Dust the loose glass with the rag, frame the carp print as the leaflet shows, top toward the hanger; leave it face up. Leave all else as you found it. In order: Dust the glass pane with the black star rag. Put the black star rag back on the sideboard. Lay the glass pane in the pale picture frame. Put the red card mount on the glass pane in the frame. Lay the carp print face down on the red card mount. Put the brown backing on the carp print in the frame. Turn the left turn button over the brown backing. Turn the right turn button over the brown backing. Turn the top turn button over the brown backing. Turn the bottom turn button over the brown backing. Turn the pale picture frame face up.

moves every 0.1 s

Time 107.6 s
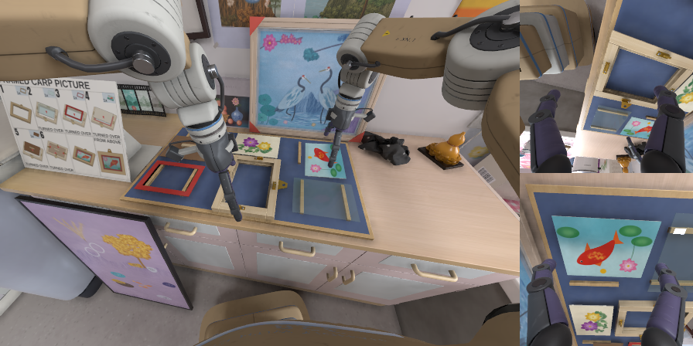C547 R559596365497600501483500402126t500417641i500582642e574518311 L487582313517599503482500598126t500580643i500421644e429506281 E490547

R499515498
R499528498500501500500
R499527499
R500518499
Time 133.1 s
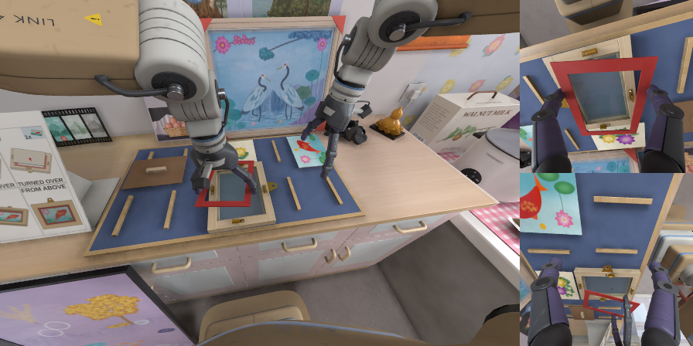C547 R537579338482598497515500401126t500424645i500575646e588499298 L481590316503600503400503500122t500569646i500430647e434507282 E490547

L528503501499483499500
L519512500500488500500
L509519500501493500500
L503516499
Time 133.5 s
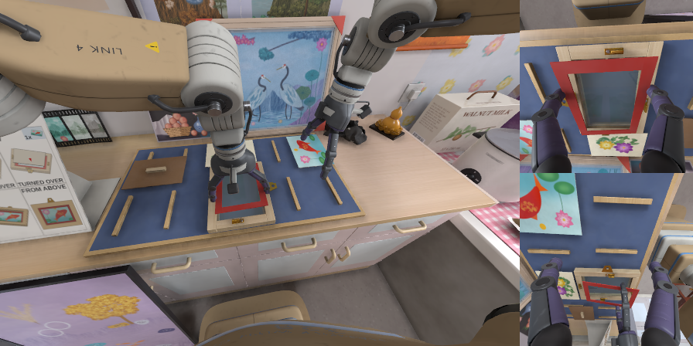C547 R536579338482598497515500401126t500424645i500575646e587499298 L488596316503600503401503484122t500569646i500430647e443511283 E490547

L501507499500499499500
hold
hold
L499499498
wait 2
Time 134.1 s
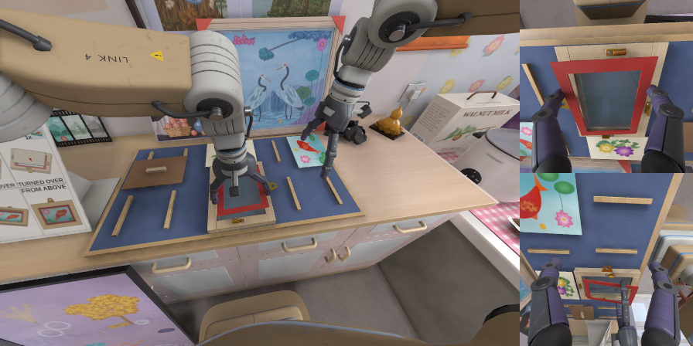C547 R536579338482598497515500401126t500424645i500575646e588499298 L489597316504600503401504484122t500569646i500430647e443513284 E490547

hold
hold
hold
L498499498
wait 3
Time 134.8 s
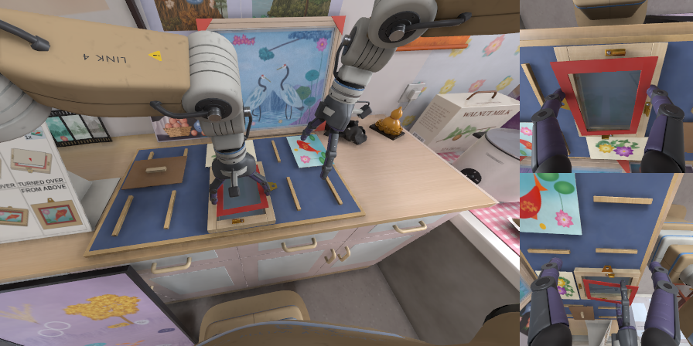C547 R536579338482598497515500401126t500424645i500575646e588499298 L489597316504600503401504484122t500569646i500430647e442513284 E490547

L496493500
L494489502
R499498498 L495495502
L497504500499500501500
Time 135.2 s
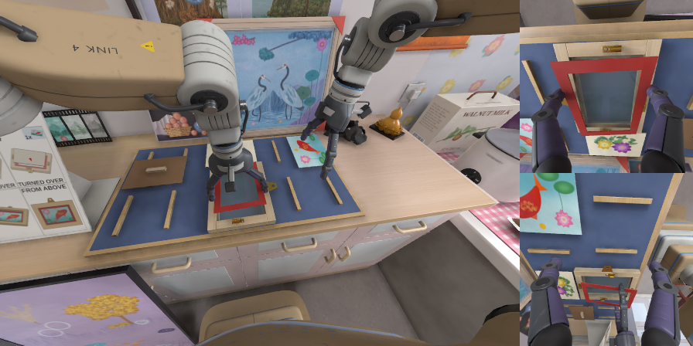C547 R536579338482598497515500401126t500424645i500575646e588499298 L487595317504600503401504484122t500569646i500430647e442511283 E490547

L498506499
hold
hold
hold
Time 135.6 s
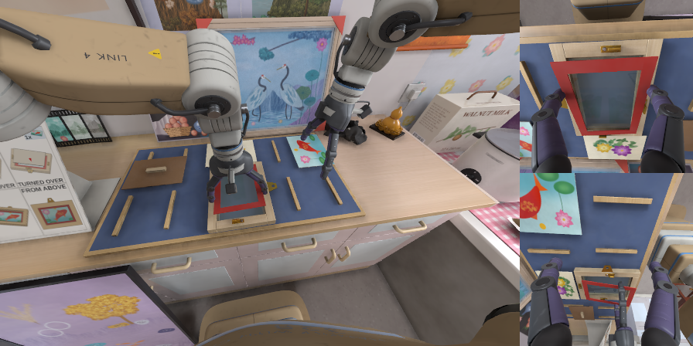C547 R536579337482598497515500401126t500424645i500575646e588499298 L487597317503600502401503484122t500569646i500430647e442513284 E490547

L500504499501501499500
L500509500501501498500
L499509500
L499505499
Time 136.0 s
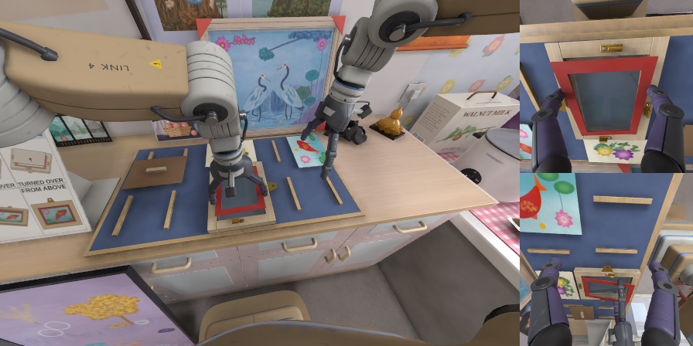C547 R536579338482598497515500401126t500424645i500575646e588499298 L487600318505600502401505485122t500569646i500430647e441514285 E490547

L498502499
L497502498
L498503499499501502500
L499504500498501504500
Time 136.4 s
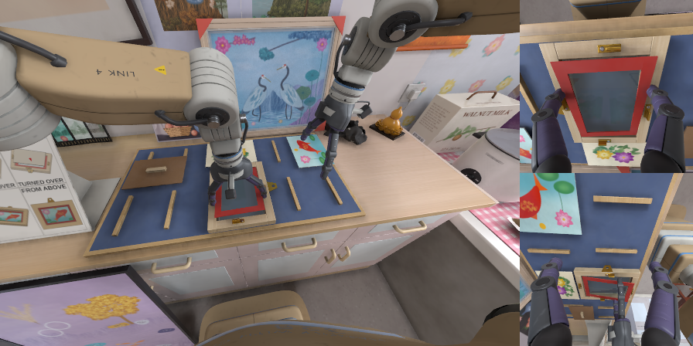C547 R536579337482598497515500401126t500424645i500575646e588499298 L487602318503600501401503485122t500569646i500430647e442515285 E490547

L500503502
L499501503
L498499503
L498499502
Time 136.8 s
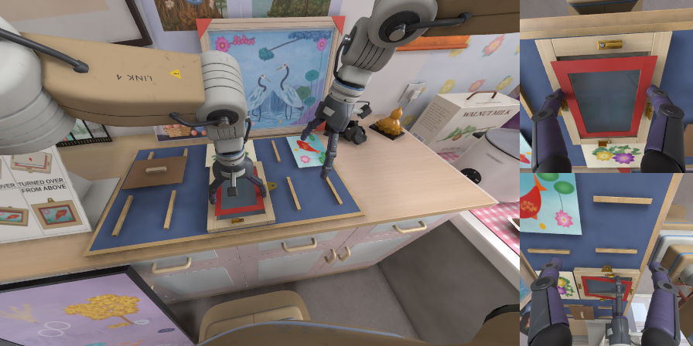C547 R536579338482598497515500401126t500424645i500575646e588499298 L486602319501600500401501485122t500569646i500430647e445516285 E490547

L499500501
L500500499501500500500
hold
L499500499
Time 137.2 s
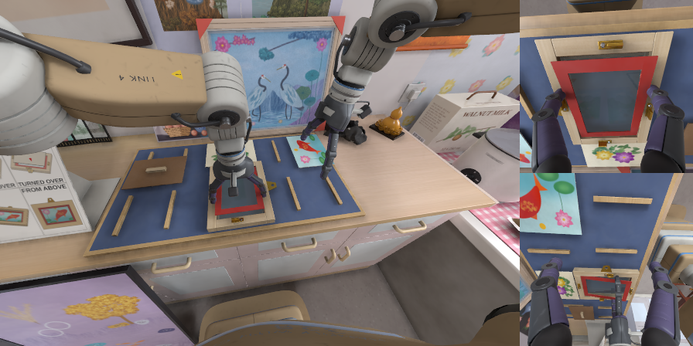C547 R536579338482598497515500401126t500424645i500575646e587499298 L486603320500600501401500485122t500569646i500430647e446516285 E490547

L499500499
hold
Lt500488503i500519504
Lt500496501i500506502
Lt500501500i500499500
Lt500503500i500497500
Lt500504500i500496499
hold
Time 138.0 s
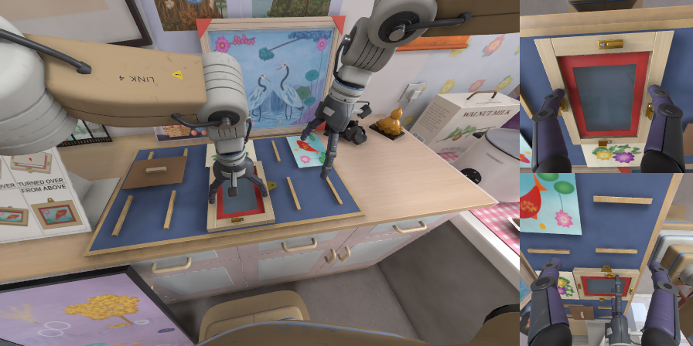C547 R536579338482598497515500401126t500424645i500575646e587499298 L486603320500600501401501485126t500573646i500426646e445517285 E490547

Lt500502500
Li500500501
Lt500501500
hold
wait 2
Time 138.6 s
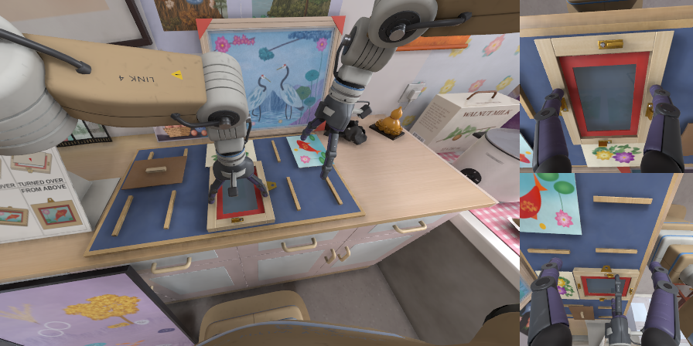C547 R536579338482598497515500401126t500424645i500575646e587499298 L486603320500600501401501485126t500575646i500425647e445517285 E490547

R501501505500507500500t500496498i500504497 L497482498500502500500
R503504511501514501500 L495467498501504500500i500500499
R504505514502518502500 L488465499501510499500
R504505514502519502500 L482476499501515498500
